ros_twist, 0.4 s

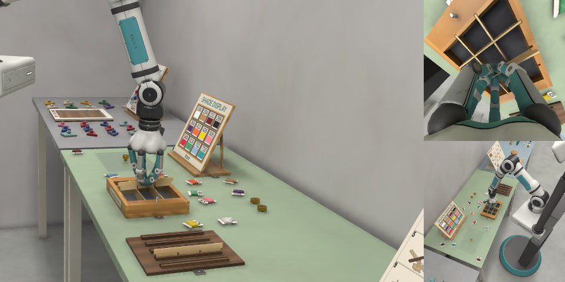R 510 60 925, -5 6 -100, 33 -94 -7, 11, tips 0 -10 145, 10 -3 147, 8 13 147, -8 13 146, -8 -1 150. Base. Camera 628 -1532 1394, 4 98 -21, 100 -3 6

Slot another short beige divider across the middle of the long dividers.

twist: {linear: {x: 0.002, y: 0.003, z: -0.018}, angular: {x: 0.03, y: 0.03, z: 0.00}}
gripper: {position: 0.000}
thumb: {thumb_x: 0.000, thumb_y: 0.000, thumb_z: 0.000}
index: {index_x: 0.000, index_y: 0.000, index_z: 0.000}
middle: {middle_x: 0.000, middle_y: 0.000, middle_z: 0.000}
ring: {ring_x: 0.000, ring_y: 0.000, ring_z: 0.000}
little: {little_x: 0.000, little_y: 0.000, little_z: 0.000}
cmd_vel: {linear: {x: 0.000, y: 0.000}, angular: {z: 0.000}}
